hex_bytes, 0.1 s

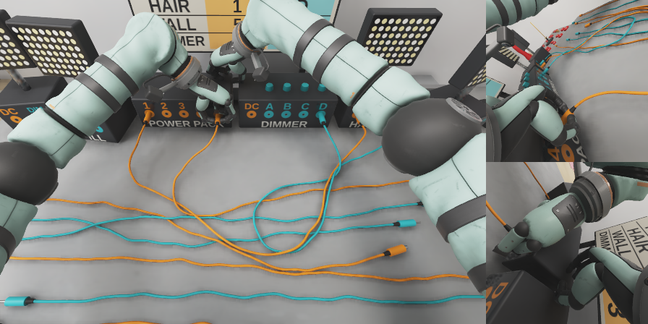R -34 319 492, 8 94 33, -96 -1 27, 9, tips 15 24 90, 14 55 92, 6 37 63. L -55 367 398, 0 100 1, -100 0 1, 1, tips 18 -29 89, 16 -47 91, 6 -38 53. Base. Head 0 34. Camera 1204, 0 79 61, 100 0 0

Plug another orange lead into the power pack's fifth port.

800800800800800800E1B8008008008008008008008008007E3808805800800800FFE800800800800800800800800800800800800800800
